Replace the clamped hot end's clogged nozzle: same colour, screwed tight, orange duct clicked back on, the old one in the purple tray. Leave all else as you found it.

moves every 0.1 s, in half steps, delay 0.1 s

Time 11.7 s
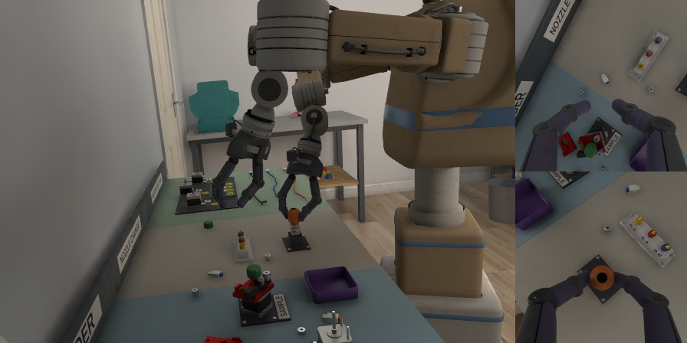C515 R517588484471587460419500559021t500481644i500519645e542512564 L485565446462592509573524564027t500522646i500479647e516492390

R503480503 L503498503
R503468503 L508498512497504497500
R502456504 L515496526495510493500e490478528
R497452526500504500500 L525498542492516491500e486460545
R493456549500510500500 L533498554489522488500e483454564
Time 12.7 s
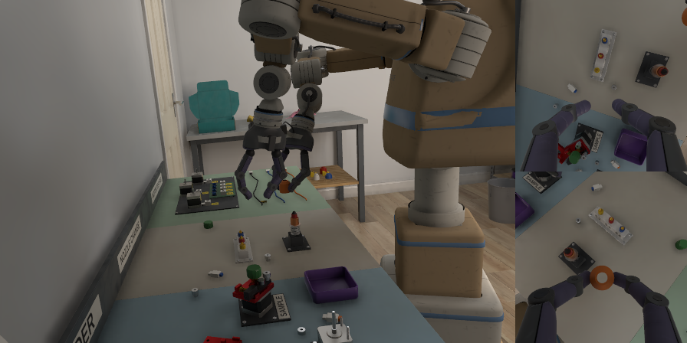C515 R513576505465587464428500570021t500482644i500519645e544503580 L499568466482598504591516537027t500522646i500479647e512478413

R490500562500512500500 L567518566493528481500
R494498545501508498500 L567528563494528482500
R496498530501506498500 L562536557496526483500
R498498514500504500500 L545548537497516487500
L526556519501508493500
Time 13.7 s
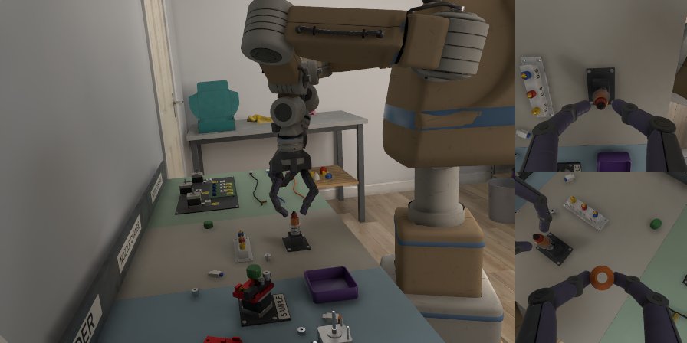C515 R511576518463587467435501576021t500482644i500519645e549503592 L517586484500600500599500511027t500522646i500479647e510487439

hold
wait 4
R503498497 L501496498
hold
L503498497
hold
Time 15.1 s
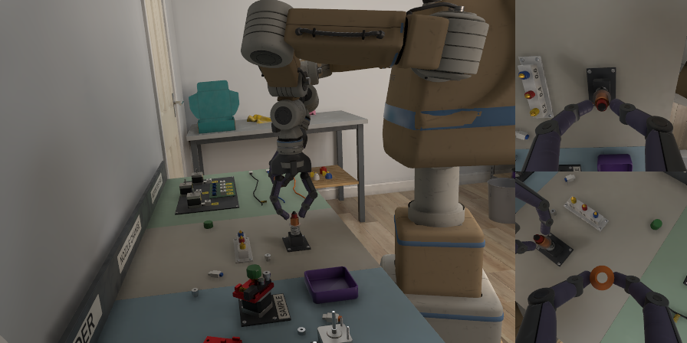C515 R511576518463587467435501576021t500482644i500519645e549503591 L517587484499600500599500511020t500519646i500483647e510488439

Lt500496500i500505500
Rt500534481i500449462 L501498498t500496500i500505500
Lt500496501i500501500
Lt500499500i500502499
Lt500489495i500518492
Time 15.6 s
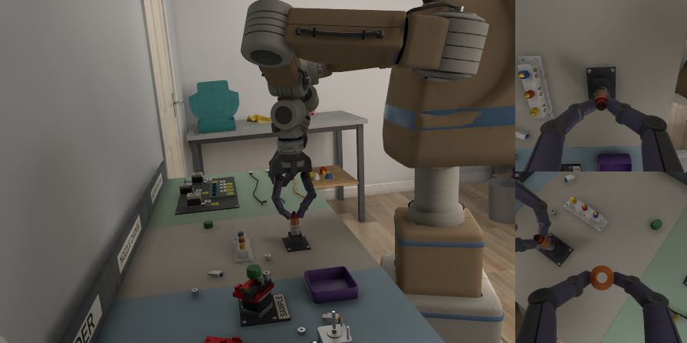C515 R511576518463587467435501576021t500481644i500519645e549503591 L517587483499600500599500511011t500514647i500486647e510488438

L501498498500494500500t500479488i500533481
L503498500500484500500t500473484i500540473
L503498500500476500500
L503496500500472500500t500473484i500540473
L501496498500466500500
L501496498500460500500t500474485
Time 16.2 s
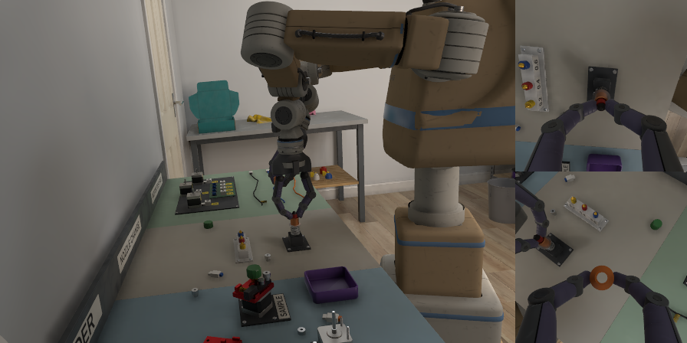C515 R511576518463587467435501576021t500481644i500519645e549503591 L517587483500600500597500526007t500512645i500489646e510489438

L501496498500452500500
L503496500500448500500
L503496500500446500500
L501498498500450500500
L501498498502468501500
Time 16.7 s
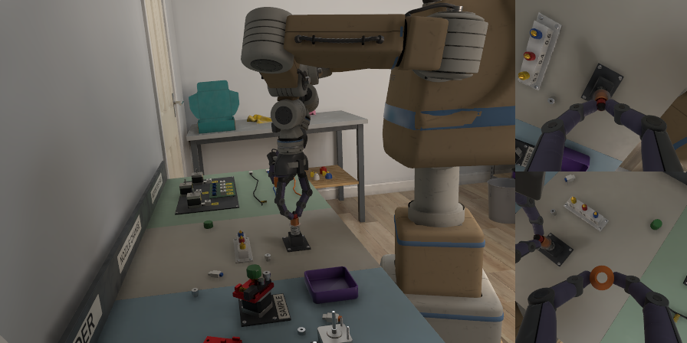C515 R511576518463587467435501576021t500481644i500519645e549503591 L517587483500600500574501567007t500512645i500489646e509492438

L501496498502488501500
hold
hold
L501498498501472498500t500475486i500537476
L501498498501442498500t500478488i500533480
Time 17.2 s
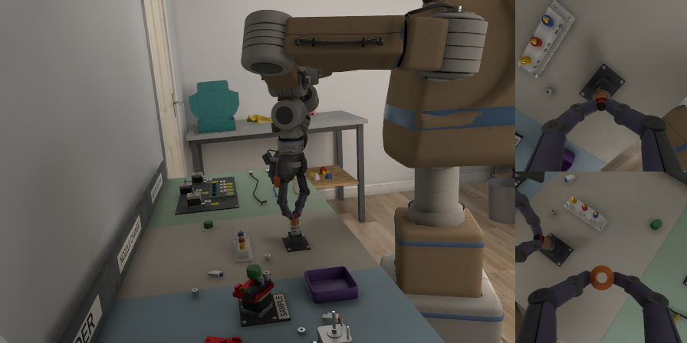C515 R511576518463587467435501576021t500481644i500519645e549503591 L517587483499600500567501574007t500512645i500489646e509492437

L501496498500416500500t500480490i500531483e500506500
L501496498500404500500t500481491i500528485e502492504
L503498500500394500500t500482491i500527486
L501496498502392501500t500483492i500526487e502496501
L501496498502392501500i500525487e502496501
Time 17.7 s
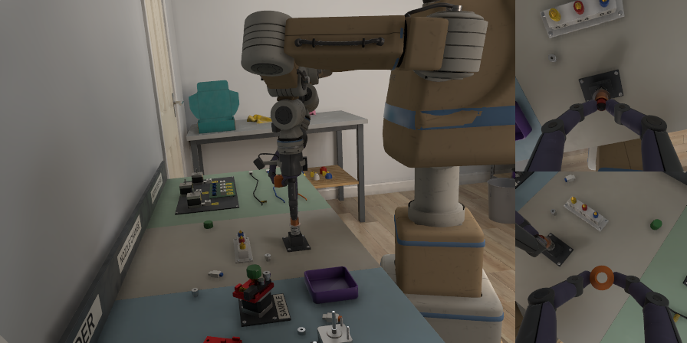C515 R511576518463587467435501576021t500481644i500519645e549503591 L517587483500600500500500600007t500513645i500489646e509493437

L501498498502390501500i500524488
L501498498500392500500t500484493e498502499
L501496498500394500500e498496499
L501496498500394500500
L501498498502392501500i500523489e500500500
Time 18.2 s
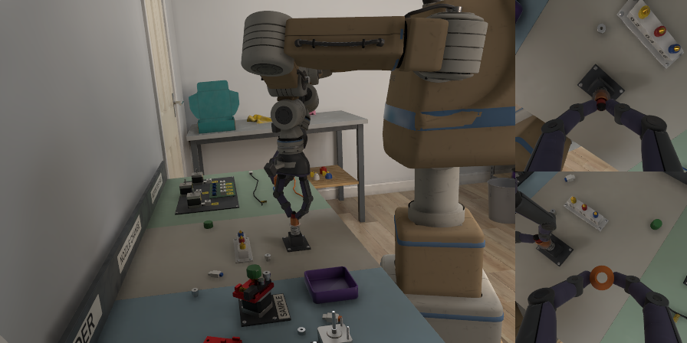C515 R511576518463587467435501576021t500481644i500519645e549503592 L517587484500600500412500548008t500513646i500489646e509493437

L501498498502392501500e498494499
L503498497500392500500t500485493
L503498497500392500500e498498499
L503498497500392500500
L503498497500392500500e500502500
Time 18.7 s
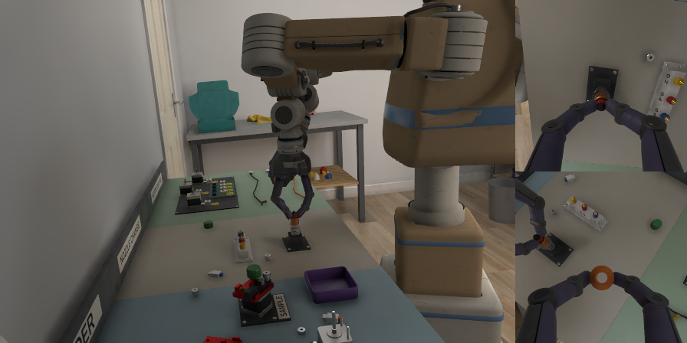C515 R511576518463587467435501576021t500481644i500519645e549503591 L517587484500600500407500463008t500513645i500488646e509493437

L503498497500392500500e498496499
L503498497502392501500
L503498497500392500500e498504499
L503498497500392500500e502496504
L503498497500392500500
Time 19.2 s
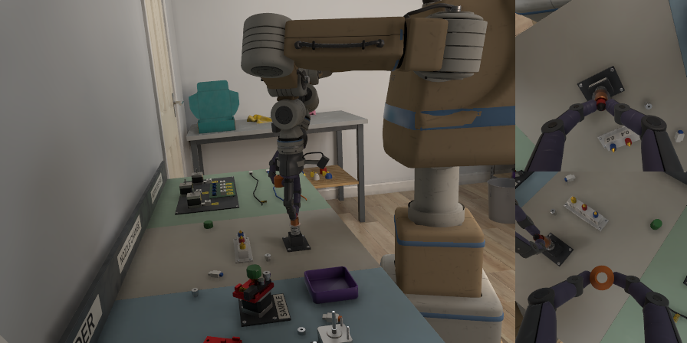C515 R511576518463587467435501576021t500481644i500519645e549503591 L517587484500600500478500402008t500513645i500488647e509493437

L503496497500394500500e498508496
L503498497500396500500t500489495i500518492
L504498498500408500500t500496499i500506498e502496504
Ri500449461 L504498498502426501500t500501500i500499500
L504498498502456501500t500503500i500497500
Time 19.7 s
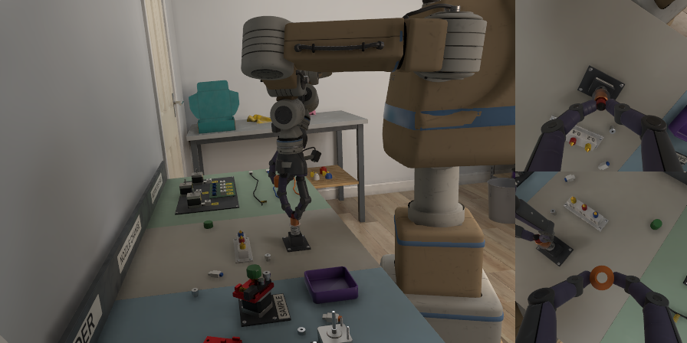C515 R511576518463587467435501576021t500481644i500519645e549503592 L517587483500600500565500424009t500513646i500488647e509494437

L503498500500484500500t500505500i500496500
Lt500506500i500494499
Lt500503500
Li500498500
hold
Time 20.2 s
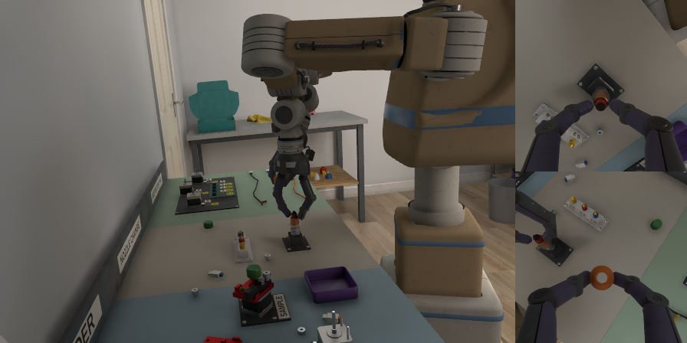C515 R511576518463587467435501576021t500481644i500519645e549503591 L517587483500600500579500438022t500520646i500481646e509494437

L501498498500504500500
L501498498500528500500
L501498498500558500500e503488505
L503496500500586500500
L503496500500602500500
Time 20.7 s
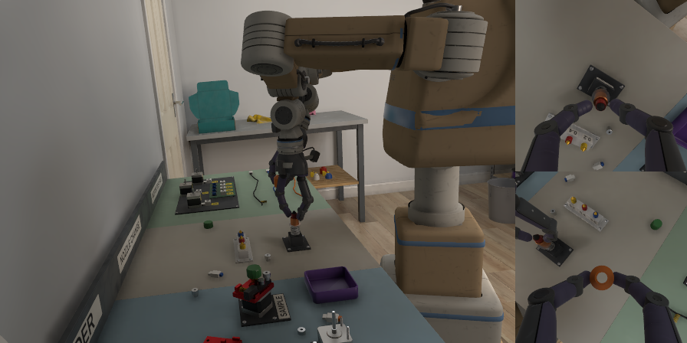C515 R511576518463587467435501576021t500481644i500519645e549503591 L517587483500600500558500419022t500519646i500481647e509492437

L503496500500608500500e503480505
L501498498500608500500
L501498498500610500500
L501498498498612499500e505482509
L503496500497612500500
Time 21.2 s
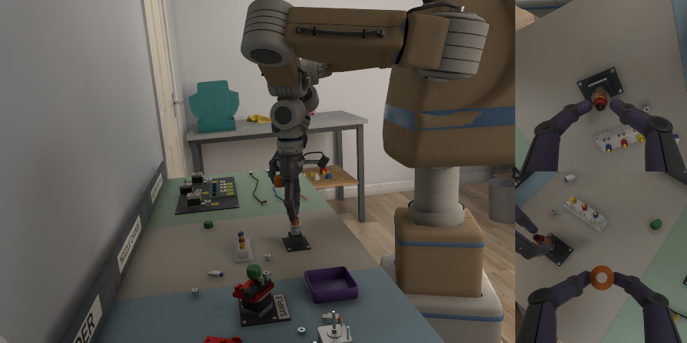C515 R511576518463587467435501576021t500481644i500519645e549503591 L517587483500600501465501406022t500519646i500481647e510488438

L503496500499610502500
L503498500500610500500e507482511
L501498498500610500500
L501496498500610500500
L503496500500612500500
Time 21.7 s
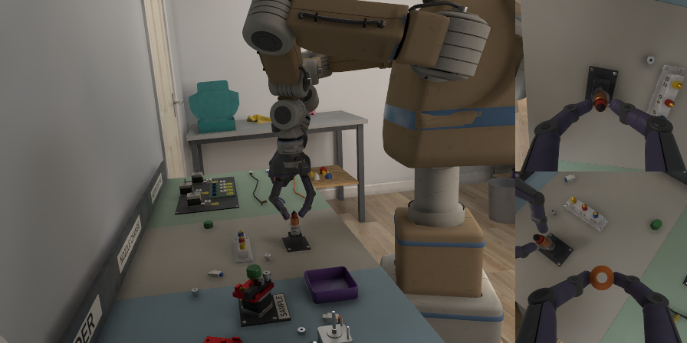C515 R511576518463587467435501576021t500481644i500519645e549503591 L517587483500600500402500479022t500519646i500481647e512482441

L503498500500608500500e508484512
L503498500500610500500
L503498497500610500500e503494505
L501498498499608502500
L501498498499610502500e500502503
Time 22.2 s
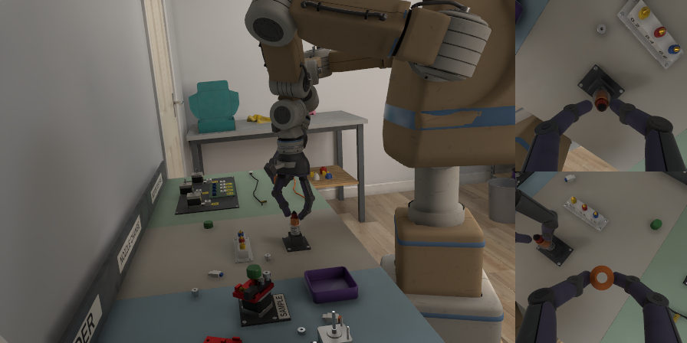C515 R511576518463587467435501576021t500481644i500519645e549503591 L517587483500600500429500570022t500519646i500481647e514478443

L503496500500610500500
L501498498498610499500e498504499
L501498498500608500500e498506499
L501498498500612500500
L503496500500610500500e498504499
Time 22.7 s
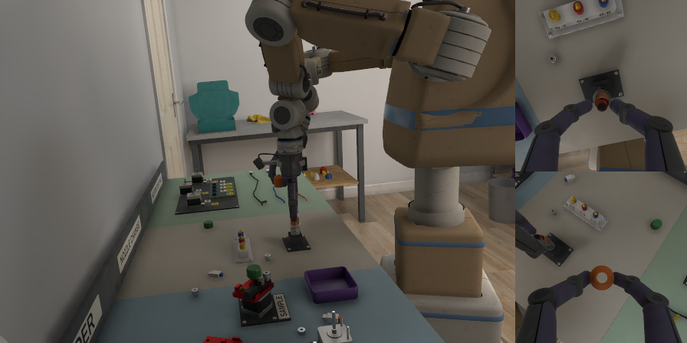C515 R511576518463587467435501576021t500481644i500519645e549503591 L517587483500600500520500598022t500519646i500481647e514478444

L503496500499610502500
L501498498500608500500t500496500i500505500e500504503
L501498498500594500500
L501498498500574500500t500496500i500505500
L503498500500544500500t500496500i500505500
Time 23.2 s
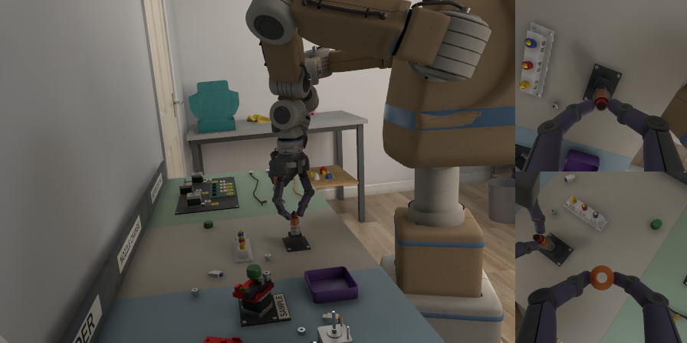C515 R511576518463587467435501576021t500481644i500519645e549503592 L517587483500600500590500543014t500516646i500485647e514478444

Lt500496500i500505500
L501496498t500498499i500504498
L501496498500500500500t500493497i500513494
Lt500487493i500521489
L503498500500496500500t500484492i500523488
L503496500500472500500
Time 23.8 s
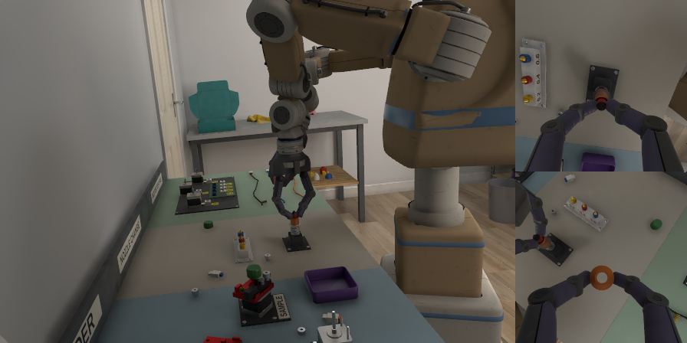C515 R511576518463587467435501576021t500481644i500519645e549503592 L517587483500600500595500531008t500513645i500488646e515477445

L503496500500442500500t500485494
L503496500502416501500
Rt500533482i500449460 L501496498502402501500t500487494i500520490
L501496498500392500500t500488495i500518492
L500496500500392500500t500487494i500520491
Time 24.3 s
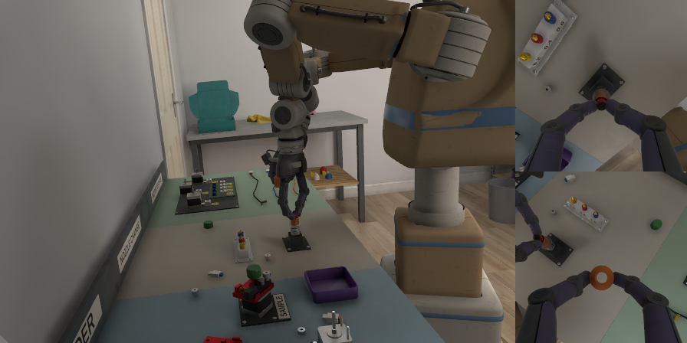C515 R511576518463587467435501576021t500481645i500519645e549503592 L517587483500600501557500582008t500513645i500488646e513480442

L501496498500390500500t500485493i500522489
L501496498500392500500
L501496498500392500500e497514497
L501496498499390502500
L501496498500392503500
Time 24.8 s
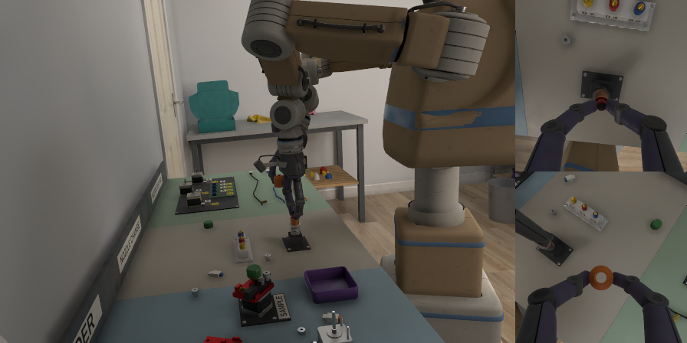C515 R511576518463587467435501576021t500481645i500518645e549503592 L517587483500600500463500593008t500513646i500488646e511485440

L500496497502392501500
L500496497500392500500
L501498496500390500500
L503496497500390500500
L503496497500394500500e497512495
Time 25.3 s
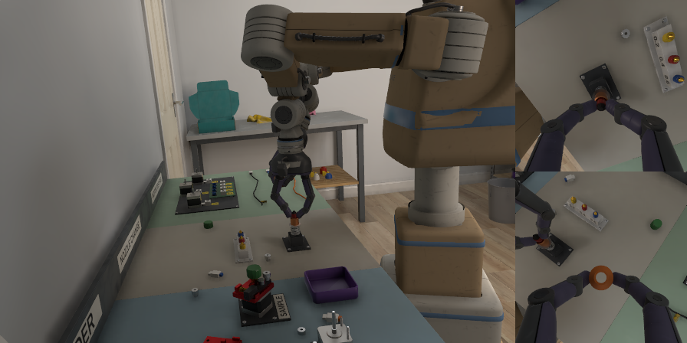C515 R511576518463587467435501576021t500481645i500518645e549503592 L517587484500600500402500520008t500513645i500488646e510490438

L501496496500392500500
L503498497500392500500e500506500
L503496497500392500500e500500500
L503496497500394500500
L504496495500390500500e502500501
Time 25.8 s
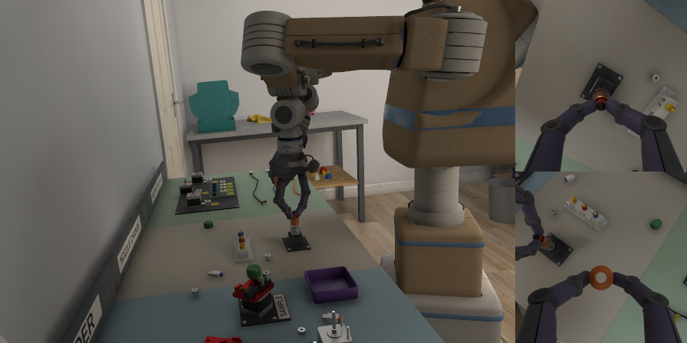C515 R511576518463587467435501576021t500481645i500518645e549503592 L517587484500600500429500429008t500513645i500488646e509492437

L504496495500392500500e500494500
L504496495500390500500
L504496495500392500500e502502501
L504498498500392500500e499494502
L504496498500396500500t500489495i500518492
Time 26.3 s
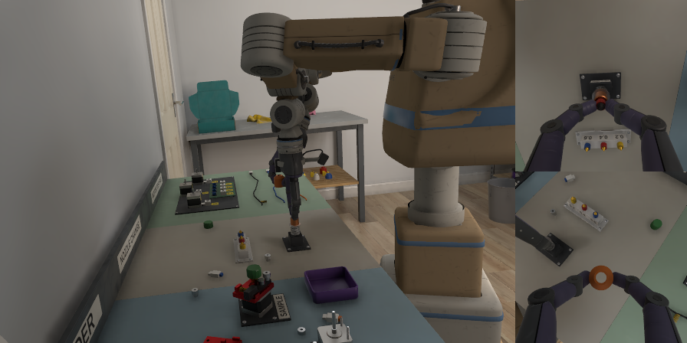C515 R511576518463587467435501576021t500481645i500518645e549503592 L517587483500600500520500402008t500512645i500488646e509493437

L504496498502408501500t500496499i500506498
L504498498502424501500t500501500i500499500
L504498498500456500500t500503500i500497500
Lt500505500i500496500
L503498500500498500500
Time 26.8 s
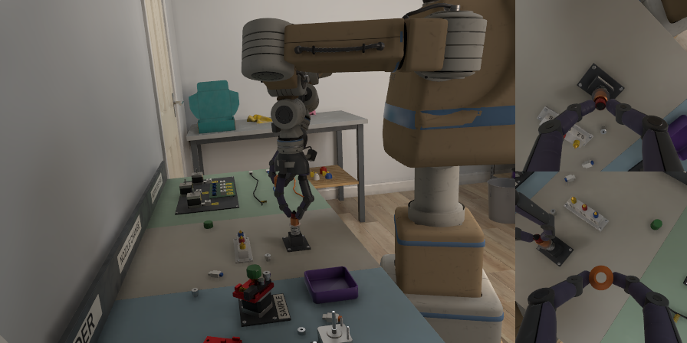C515 R511576518463587467435501576021t500481645i500518645e549503591 L517587483500600500574500433014t500515646i500485647e509495436

Rt500535481i500450461 Lt500502500
Lt500501500i500498500
Lt500501500
L503496500500506500500e500490503
L503496500500528500500i500499500
L503496500500556500500
L503498500500584500500
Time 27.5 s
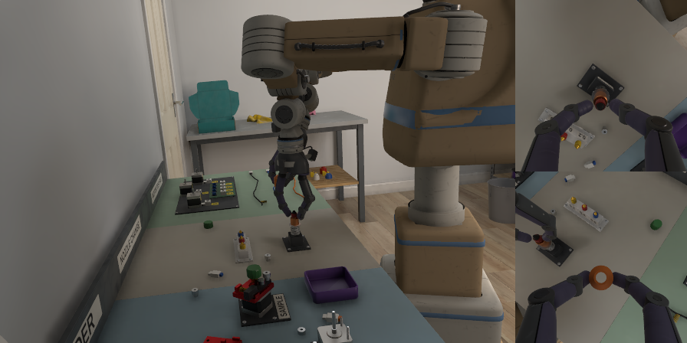C515 R511576518463587467435501576021t500481645i500518645e549503591 L517587483500600500569500427021t500519646i500481647e509494437

L501498498500600500500
L501498498500608500500e503482505
L501496498500610500500
L503498500498608499500
L503498500497608500500
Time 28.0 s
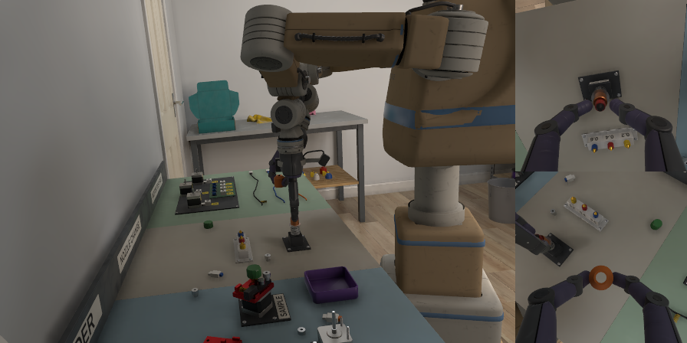C515 R511576518463587467435501576021t500481645i500518645e549503591 L517587483500600501488501401021t500519646i500481647e510490437

L503498500499610502500e505480509
L501496498500606500500
L501496498500608500500
L503496500500610500500e507480511
L503498500500610500500
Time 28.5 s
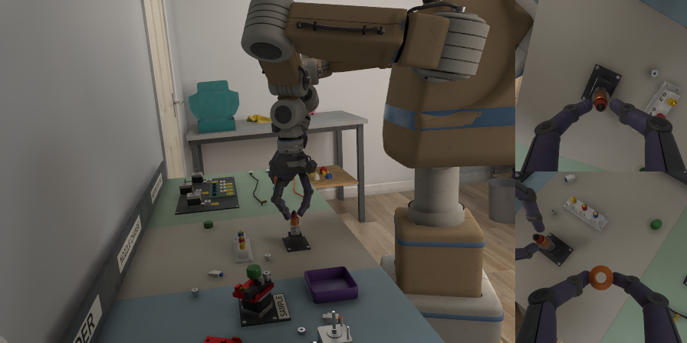C515 R511576518463587467435501576021t500481645i500518645e549503592 L517587483500600500411500454021t500519646i500481647e511485439

L503498500498608499500
L501498498498610499500
L501498498500608500500e510480513
L501498498500610500500
L503496500500608500500
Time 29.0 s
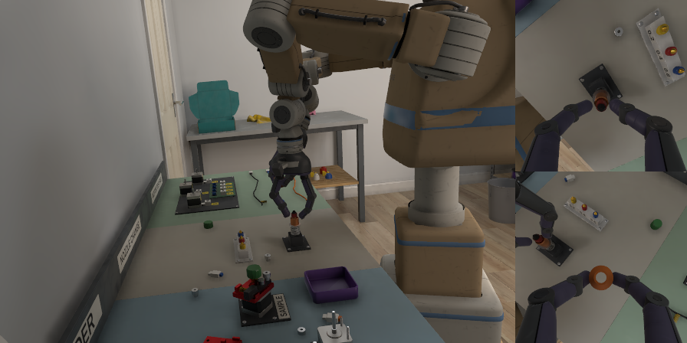C515 R511576518463587467435501576021t500481645i500518645e549503591 L517587483500600500418500557021t500519646i500481647e513479443

L503496500500610500500e502496504
L503498500500608500500
L501498498500608500500e498504499
L501498498500610500500
L501498498500610500500e498502499
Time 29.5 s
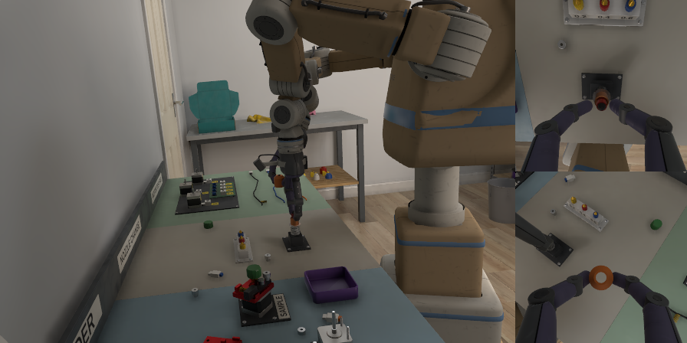C515 R511576518463587467435501576021t500481645i500518645e549503591 L517587483500600500492500600021t500519646i500481647e514478444

L503496500500608500500e497506497
L501496498500608500500
L501498498500608500500t500496500i500505500e498504499
L503498500500592500500
L503498500500576500500t500495500i500505500
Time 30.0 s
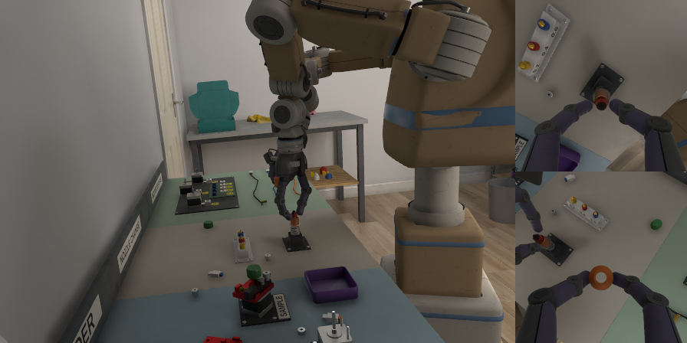C515 R511576518463587467435501576021t500481645i500518645e549503591 L517587483500600500578500562020t500518646i500482647e514478444

L503496500500542500500t500496500i500505500
L501498498t500496500i500506500
L501498498500502500500t500498499i500505498
Lt500492496i500514493
L503498500500496500500t500486493i500522489
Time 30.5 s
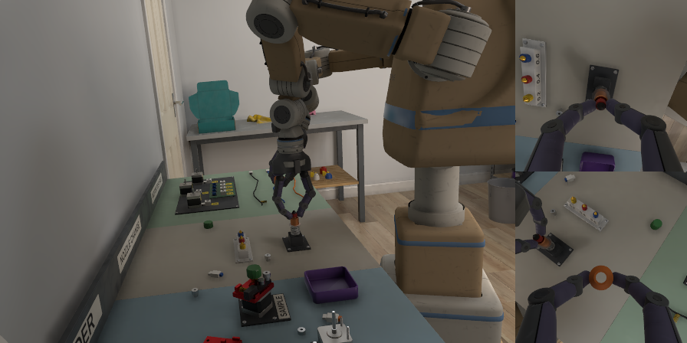C515 R511576518463587467435501576021t500481645i500518645e549503591 L517587483500600500595500531010t500514646i500487647e514477444

L503498500502472501500t500484492i500523488
L503496500502442501500
L501496498500416500500t500485493
L500496500500402500500
L501496498500392500500
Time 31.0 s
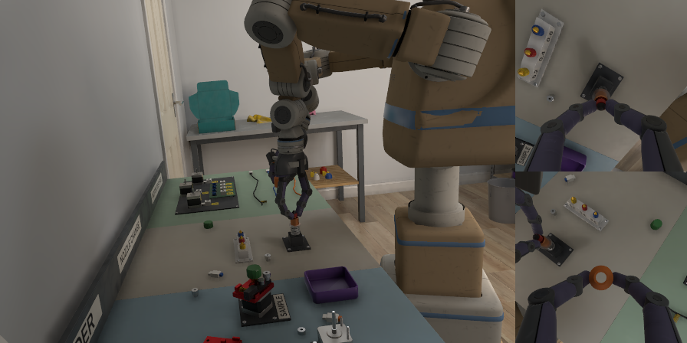C515 R511576518463587467435501576021t500481645i500518645e549503591 L517587483500600500571500570008t500513645i500488646e513479443

L501496498502392501500
L501496498502390501500
L501496498500390500500
L501496498500390500500
L501496498500390500500
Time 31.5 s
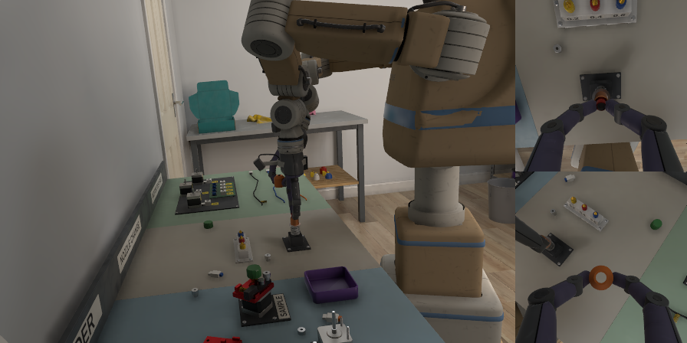C515 R511576518463587467435501576021t500481645i500518645e549503592 L517587484500600500482500598008t500513645i500488646e511485440

L501496498500390500500e497514495
L503496497500392500500
L503496497500392500500
L503496497500392500500
L503496497500392500500
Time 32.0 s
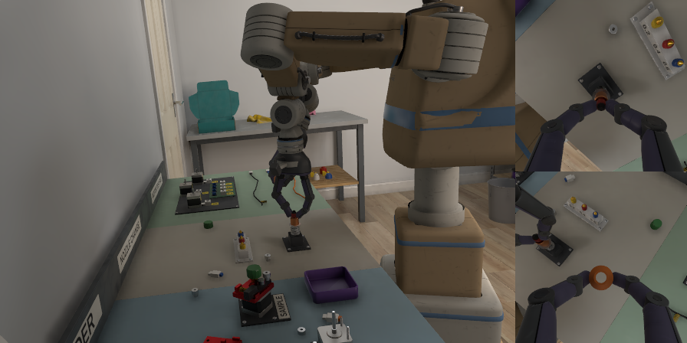C515 R511576518463587467435501576021t500481645i500518645e549503592 L517587484500600500408500539008t500513645i500488646e510490438

L503496497500392500500
L503496497500392500500e498508496
L503496497500390500500e503494505
L504496495500390500500
L504496495500390500500e500496500
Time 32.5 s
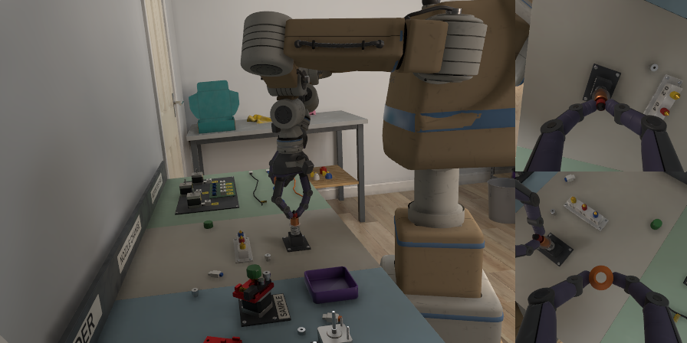C515 R511576518462587467435501576021t500481645i500518645e549503592 L517587484500600500417500445008t500513645i500488646e509493437

L504496495500392500500e500494500
L505496497500392500500
L505496497500392500500e498500499
L504496498500390500500e500498503
L504496498500392500500
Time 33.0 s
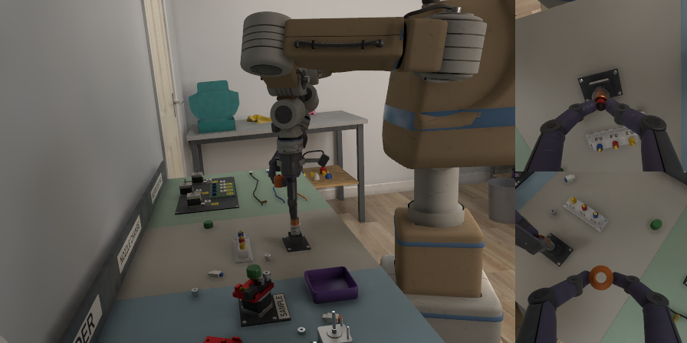C515 R511576518463587467435501576021t500481645i500518645e549503592 L517587483500600500500500400008t500512645i500488646e509493437

R503498500 L504496498501394498500t500489495i500518492e498510493
L504496498503408500500t500496499i500506498e501498498
L506496499500426500500t500501500i500499500e500490503
L504498501500456500500t500503500i500497500
L503498500500484500500t500505499i500496499
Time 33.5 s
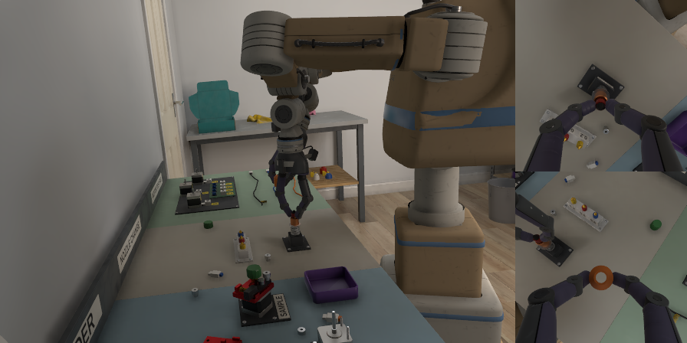C515 R511576518463587467435501576021t500481645i500518645e549503592 L517587483500600500573500431011t500514646i500486647e509492437

Lt500504500
hold
L503498500500506500500t500501501i500498501
L503498500500530500500t500501501
L503498500500558500500t500501500
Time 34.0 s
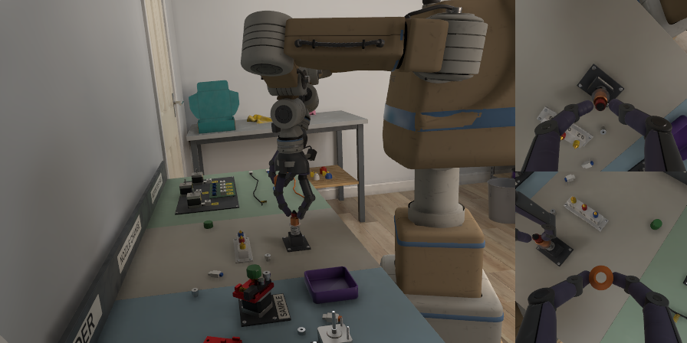C515 R511576518463587467435501576021t500481645i500518645e549503592 L517587483500600500572500431020t500518646i500482646e509492437

L503498500500582500500t500501500e502482504
L501498498500600500500
L501496498499608502500
L501498498499608502500
L503496500500608500500e507478511
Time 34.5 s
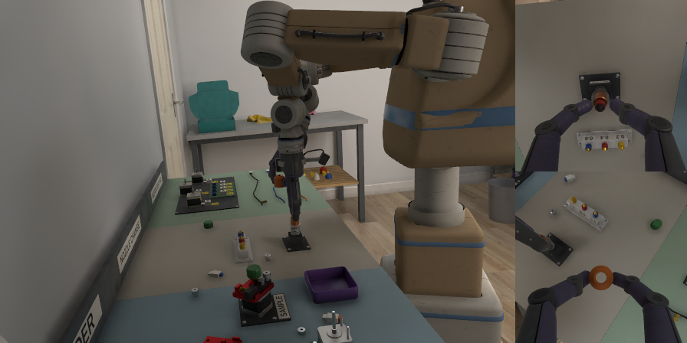C515 R511576518463587467435501576021t500481645i500518645e549503592 L517587483499600500499500400022t500519646i500481647e510489438

L503498500498610499500
L501496498498610499500
L501498498500608500500
L503496500500612500500
L503498500500610500500e508480512
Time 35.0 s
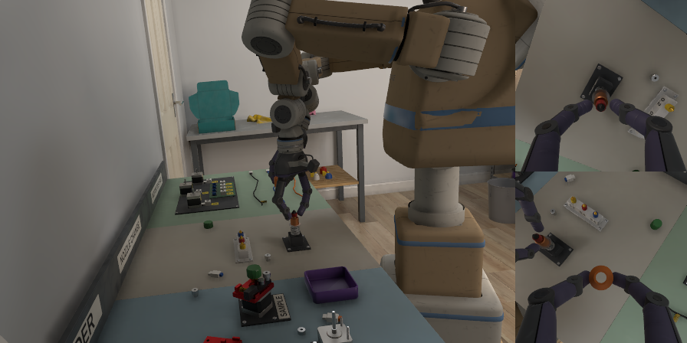C515 R511576518463587467435501576021t500481645i500518645e549503592 L517587483500600500415500447022t500519646i500481647e511484440

L501498498500608500500
L501498498500610500500
L501496498500610500500
L501496498499610502500
L503496500499610502500
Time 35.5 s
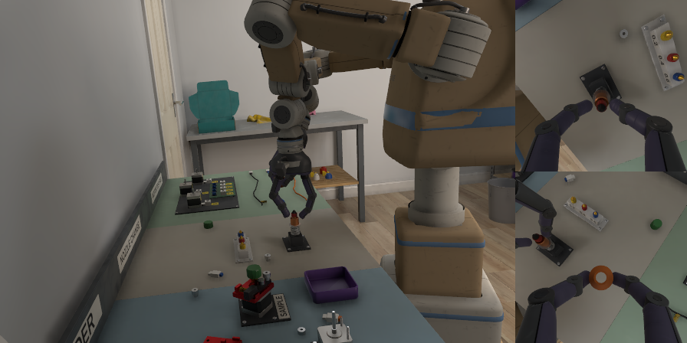C515 R511576518463587467435501576021t500481645i500518645e549503592 L517587483500600500409500541022t500519646i500481647e513479443

L503498500500610500500e502496504
L503498500500608500500e497506497
L501498498500610500500
L501498498500612500500e500500500
L501498498500612500500e498506499
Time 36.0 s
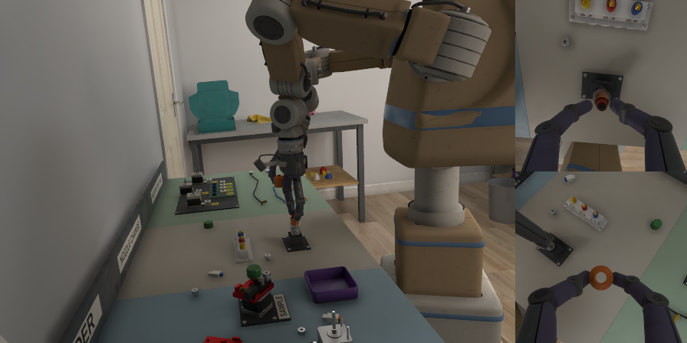C515 R511576518463587467435501576021t500481645i500518645e549503592 L517587483500600500486500599022t500519646i500481647e514478444

Rt500535480i500450463 L501498498500608500500
L501498498499608502500e497506497
L503496500499608502500
L503498500500608500500t500495500i500506500e500502503
L503498500500596500500
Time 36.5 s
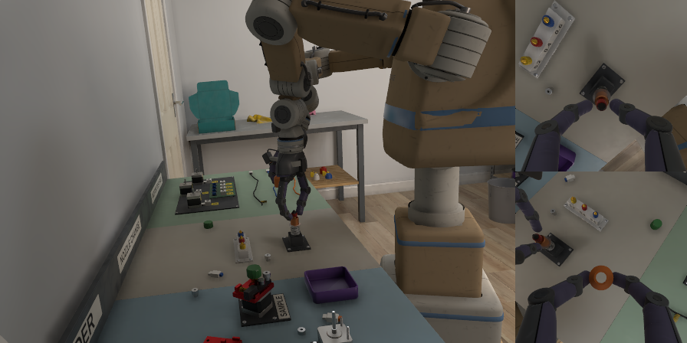C515 R511576518463587467435501576021t500481645i500519645e549503592 L517587483500600500575500567021t500519646i500481647e514478444

L501498498500574500500t500495500i500506499
L501496498500544500500t500495500i500506499
Lt500499500i500502499
Lt500494497i500510496
Lt500488494i500519491
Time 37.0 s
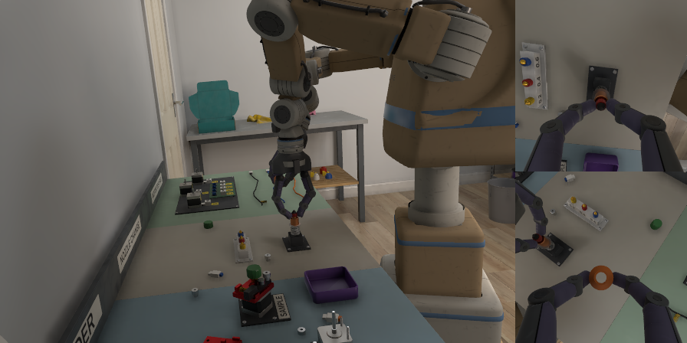C515 R511576518463587467435501576021t500481645i500519645e549503592 L517587483500600500596500527010t500514646i500487647e515476445

L503498500500494500500t500484492i500524488
L503496500500472500500
L503496500500442500500
L503496500500416500500
L501496498500400500500
L501496498502392501500
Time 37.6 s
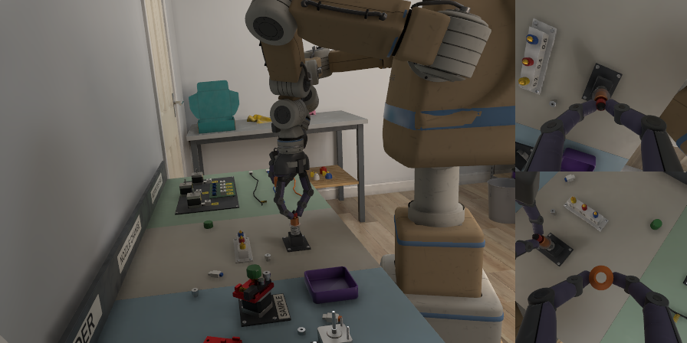C515 R511576518463587467435501576021t500481645i500519645e549503592 L517587483500600500580500560008t500513645i500488646e514478444

L501496498502392501500
L501496498500392500500
L501496498500392500500e495514493
L501496498500390500500
L501496498500390500500
